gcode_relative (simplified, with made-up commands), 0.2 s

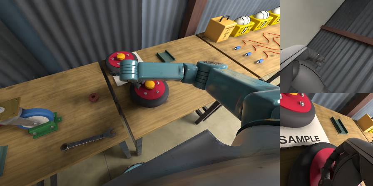R 494 -202 56, 0 0 -100, 56 -83 0, 0, tips 16 37 105, 19 55 106, 7 43 71. L 434 439 631, 100 -9 2, -8 -96 -26, 96, tips 15 12 123, 21 -106 124, 4 -106 125. Base. Head -25 54. Camera 134 -31 534, 53 -25 -81, -42 -91 0

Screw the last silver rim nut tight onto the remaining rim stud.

T1 G91 G1 X1.0 Y-0.5 Z-0.2 A0.3 B0.2 C14.6 S0.0
T1 M100 (thumb) -0.3 -3.7 1.4
T1 M100 (index) -0.8 2.3 1.0
